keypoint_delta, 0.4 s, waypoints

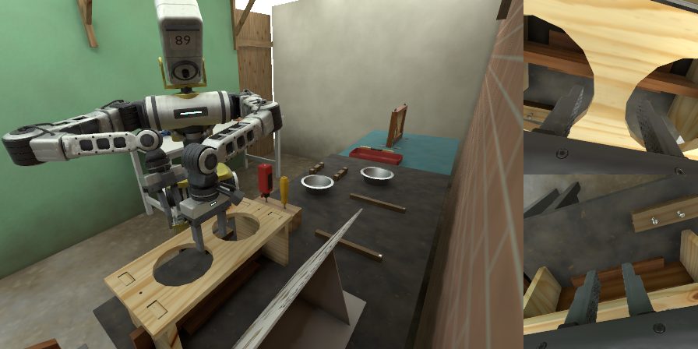R -275 374 618, 19 97 -17, 65 0 76, 27. L -141 384 491, -1 100 0, -62 -1 -79, 62. Base. Camera 561, -2 40 91, 100 4 0

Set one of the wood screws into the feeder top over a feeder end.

R553571539501499501500499502 L535451543511500513490499484
